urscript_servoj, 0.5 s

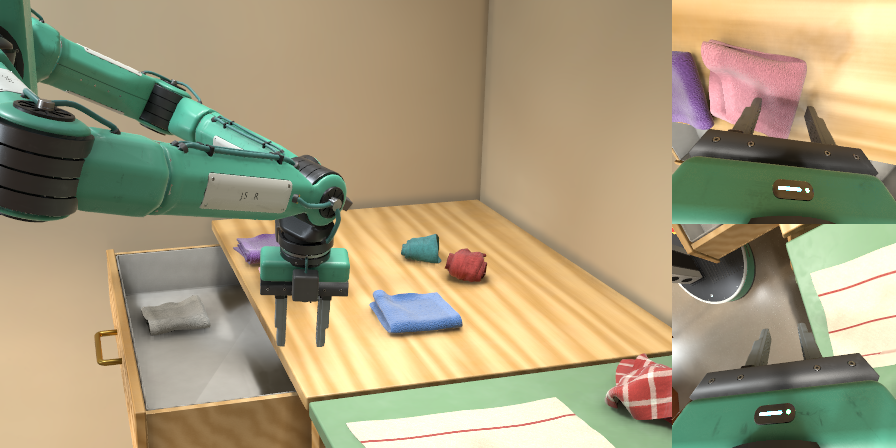R joints 74 80 -91 111 90 -71 -49, 471 -432 320, -2 17 -99, 98 -18 -5, 40. L joints 60 30 -85 83 57 -85 50, 610 190 176, 2 20 -98, -11 -97 -20, 64. Torso joints 750. Base. Camera 203 -1596 846, 25 92 -30, 97 -26 0
servoj([1.2944, 1.3891, -1.5964, 1.9344, 1.5708, -1.2382, -0.8607]) # right
rq_move(161) # right
servoj([1.0459, 0.5208, -1.4847, 1.4468, 0.9996, -1.4918, 0.8654]) # left
rq_move(106) # left
set_torso([0.750])
set_base([0.000, 0.000, 0.0000])

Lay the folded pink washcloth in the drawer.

servoj([1.0388, 0.5212, -1.4857, 1.4374, 0.9936, -1.4809, 0.8598]) # left
set_base([0.000, 0.000, -0.0003])
